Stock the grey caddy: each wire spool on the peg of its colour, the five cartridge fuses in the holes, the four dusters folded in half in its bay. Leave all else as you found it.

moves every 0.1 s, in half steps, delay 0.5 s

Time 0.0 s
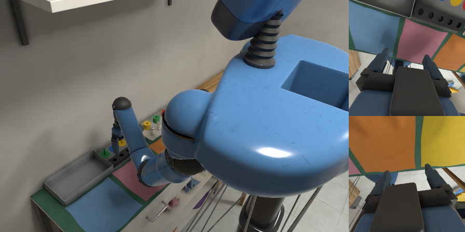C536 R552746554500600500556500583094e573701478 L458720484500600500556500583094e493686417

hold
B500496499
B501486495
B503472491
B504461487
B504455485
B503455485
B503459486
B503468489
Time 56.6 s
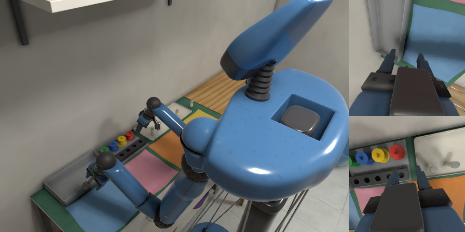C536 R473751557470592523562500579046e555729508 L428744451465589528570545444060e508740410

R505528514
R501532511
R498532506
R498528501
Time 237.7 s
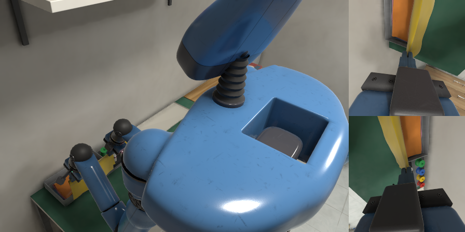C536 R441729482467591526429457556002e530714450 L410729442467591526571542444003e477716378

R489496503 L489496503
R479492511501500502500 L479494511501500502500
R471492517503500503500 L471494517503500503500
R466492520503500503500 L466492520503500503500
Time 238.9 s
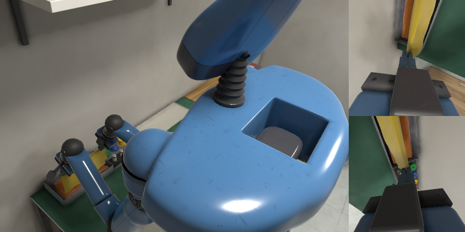C536 R429727489463588529430453555002e521710453 L398727450463588529569547445003e471713383

R458508533505500505500 L460510533504500507500
R466508528505500505500 L466508528
R472506522 L472506522503500503500
R477506519 L474504520
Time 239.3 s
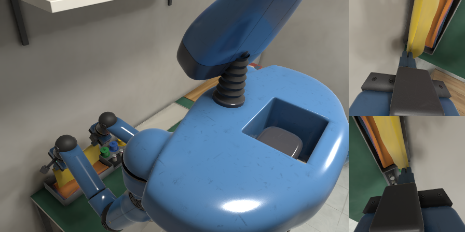C536 R420727496460586531432450553002e515706456 L389727457460586531568550446003e465710388

R479504517501500502500 L477504519501500502500
R479504517 L479504515
R481506516 L484506514
R486506513 L486506513
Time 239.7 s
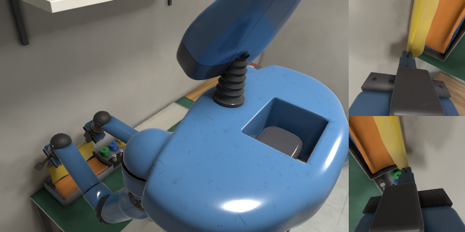C536 R411729503457584534434446552002e510701459 L380729464457584533566554448003e461706392

R490508508 L490508508
R493506504 L493506504501500502500
R498508499 L498510501
R502512499 L502512499
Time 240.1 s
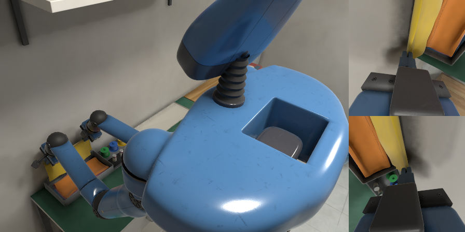C536 R406731507456583534435445552002e506698461 L375731468456583534565555448003e457703395

R505514497 L505514497
R505514495 L505514495
R508514494 L508514494
R508514494 L508514494499500498500
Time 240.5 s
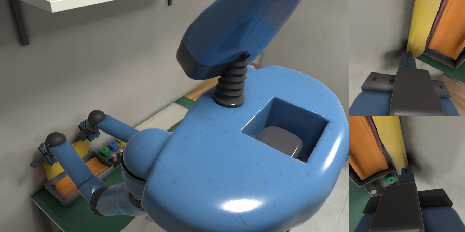C536 R404732509456583534435444552002e504696463 L373733469456583534565556448003e456701396

R510514492499500498500 L510516492
R513516491497500495500 L513514491497500495500
R515516489495500495500 L515516489495500495500
R516516488495500495500 L514516487495500495500
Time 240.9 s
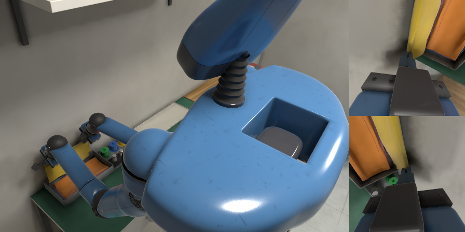C536 R405736508456583534435445552002e506697462 L374736469456583534565556448003e457703395

R516518488495500495500 L516518488495500495500
R516518488495500495500 L516518488495500495500
R516518488496500493500 L516518486495500495500
R518520488496500493500 L516520486496500493500
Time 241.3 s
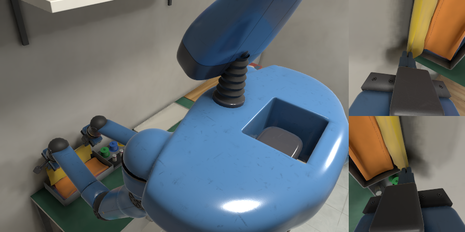C536 R407739506458585533433447552002e507698461 L376739467458585533566553447003e458704394

R518524486494500492500 L518522486494500492500
R518524486494500492500 L518524486492500492500
R518524486494500492500 L518524486494500492500
R521524485494500492500 L518524486494500492500
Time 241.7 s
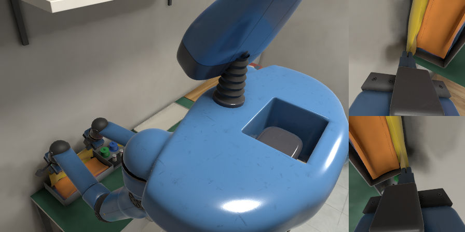C536 R411743503462588530431452554002e508700461 L380744464462588530568548445003e459705393

R519524484492500490500 L519526484492500492500
R518524486492500490500 L519524484492500490500
R518522488494500492500 L518522486494500490500
R518522488494500492500 L518522488494500492500
